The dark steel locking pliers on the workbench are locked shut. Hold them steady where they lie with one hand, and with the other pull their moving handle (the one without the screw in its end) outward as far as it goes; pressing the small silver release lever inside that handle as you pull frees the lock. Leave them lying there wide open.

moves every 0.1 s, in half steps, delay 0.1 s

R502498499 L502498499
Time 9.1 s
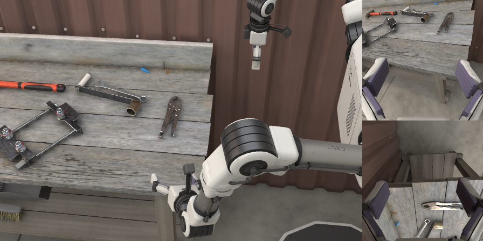C545 R556788610500600500487500401096e604678639 L486788483470531590594525523096e528697426

R503502498 L502502499
R503512498e494512497 L502512499e498516501
R503526498e495526496 L503526498e498532501
R502540499e495540496 L503540498e498546501
R502550499e491546496 L502550499e497554502
R502556499e487552498 L502558499e493560504
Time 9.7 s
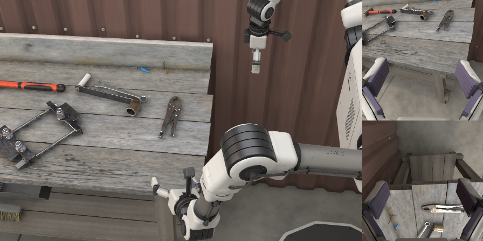C545 R556793610500600500487500401096e604683639 L486792483470531590594525523096e528702426

R502554499e489550497 L502556499e495560503
R502552499e492548498 L502552499e497556502
R504548500e494548497 L502546499e498552501
R504544500e495546496 L502544499e498550501
R503546498e494544497 L501546497e498550501
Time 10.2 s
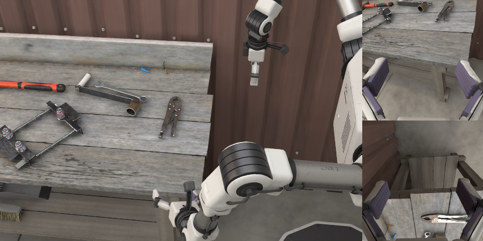C545 R556807610500600500487500401096e603696639 L486806483470531590594525523096e527715427

R502544499e492544495 L501544497e498550501
R502546499e494544497 L502546499e498550501
R502544499e495544496 L502544499e499548503
R503546498e495546496 L503546498e498550501
R503542498e498544497 L503542498e500548500
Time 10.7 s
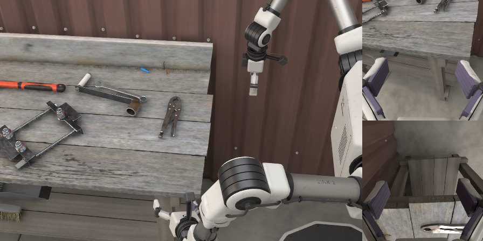C545 R556818610500600500487500401096e603707639 L486818483470531590594525523096e527727427

R502534499e502540496 L502534499e503542501
R502520499e502528496 L502520499e503528501
L502508499
hold
hold
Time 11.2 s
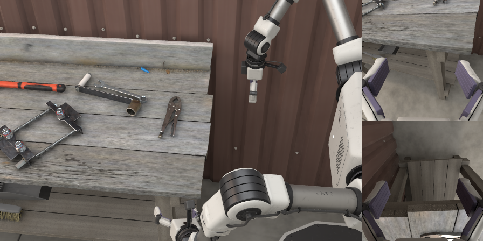C545 R556825610500600499487500401096e604716639 L486825483470531590594525523096e528734426

hold
hold
R488496495495510496500 L499494517499502498500
R471490490489520490500 L495490538500504496500
R446484483482530485500 L488484563500508496500
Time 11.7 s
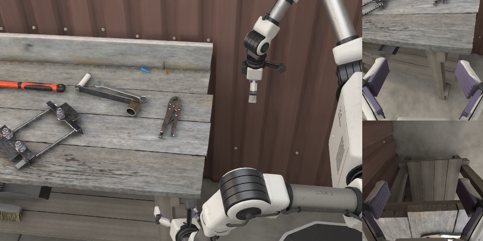C545 R555825610501600499485499401096e603715638 L486825484471531590594525522096e528734427

R426480477476540484500 L484482579499508494500
R411476471473548481500 L482478595498510492500
R402474467469552479482 L482476603499510491476
R397474463466552478500 L483476608500512493500
R392476459466554478467 L483478608500512493460
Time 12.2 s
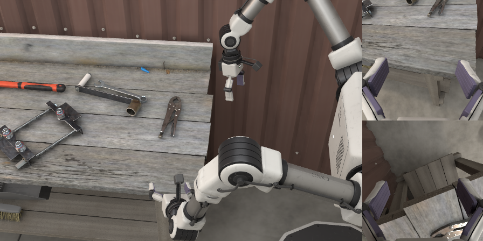C545 R537820604514597478452487413094e583709621 L481821504479534592597519515095e528731449

R393480456467554480500 L483482608499510491468
R395484455467554480478 L483486608499510491467
R400490457467554480500 L483492608499510491500
R403496458466554478475 L484496607500510493463
R409502456466556478500 L484502607500510493500
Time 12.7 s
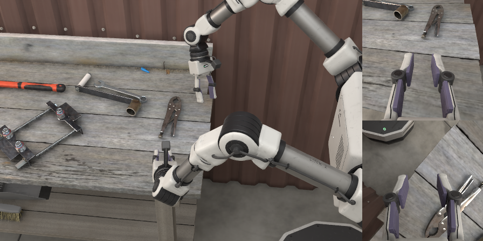C545 R511816594515584448417482448043e563719610 L476817531492536593599511505024e530736472

R414510453466556478500 L486508606499510491500
R425516456470552481500 L488516598499510491500
R437520461471546482500 L492520588500510493500
R452522466476540486500 L493524571500508493500
R464522470479534489500 L497524558501506495500
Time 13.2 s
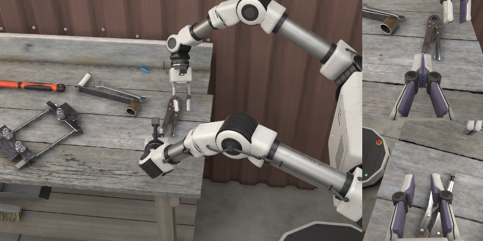C545 R491819584502566425401492491025e551735607 L473820557504538593600504495000e530751485

R477518477485526490500 L498522540
R486514485489520493500 L501516525501502497500
R495506491 L500508512
hold
hold
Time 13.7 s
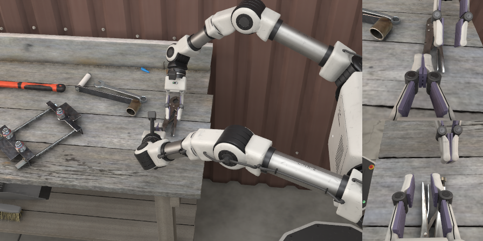C545 R484824580491558419401500511025e548741606 L472825567509538592600500491000e529764488

hold
hold
R501498497
R502496496 L504498495
R504496495 L506496494
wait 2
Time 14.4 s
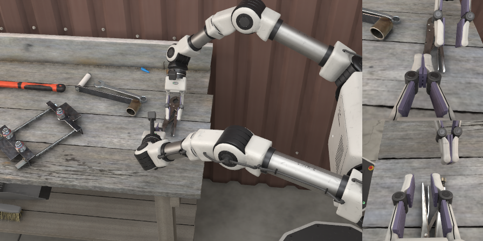C545 R485824579491557419401500511025e548741606 L472825567508538592600500491000e529764488

hold
R498514492 L502510520
R496528486 L505524539
R495542484 L506540545500498500500
R497542490 L505546536
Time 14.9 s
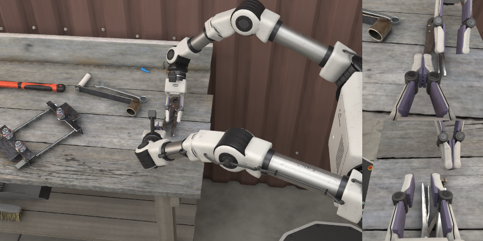C545 R484827578491557419401500511025e547743605 L472827571509538592600500491000e530769489

R499538494 L505538520
R502530496500502500500 L504526507
R502524496 L503516498
R503522498 L507514496
R502516499 L507512496
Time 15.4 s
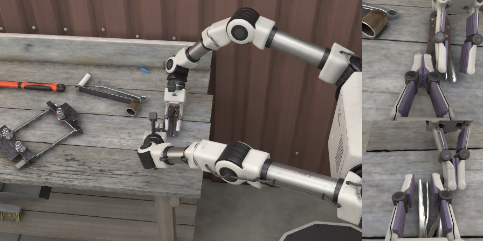C545 R484836577490557419401500512025e544749604 L472835576508538592600500492000e531783490

R502510499 L507514496
hold
hold
R499500498500500500476
hold
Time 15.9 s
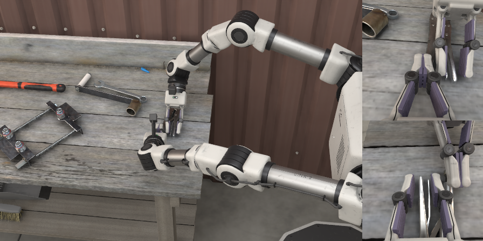C545 R484838577490557419401500512025e543752604 L472836576508536593600500492000e531786490

hold
hold
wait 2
R505498497500496500500 L507516496
R510498497500490500500 L507518496
R516498495500484500500 L507520496
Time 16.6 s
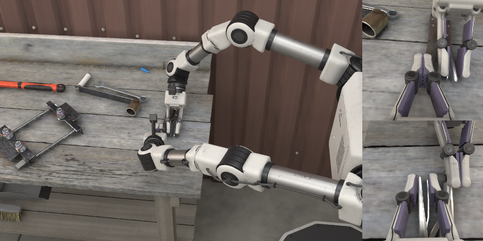C545 R484838577491557419401500511016e543752604 L472836576508536593600500492000e531786489

R521498497500478500500
R526498496500474500500
R528500497500470500500
R528500497500468500500
R527500498502468499500
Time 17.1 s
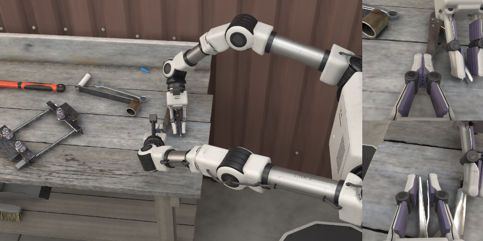C545 R490838576507557418400499491016e542754602 L472836576508535593600500492000e531787489

R527498498501468497500
R525498499499468498500
R523500500499470498500
R519500500500474500500
R514500501500480500500
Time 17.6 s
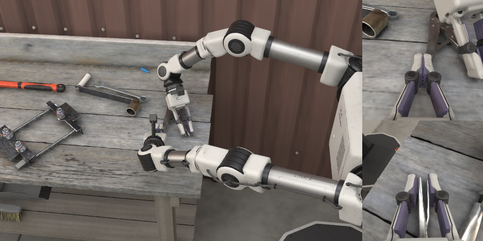C545 R496838577528557423406500466016e540758600 L472836576508535593600500492000e531788489

R511500503500486500500
hold
R511500498
hold
hold
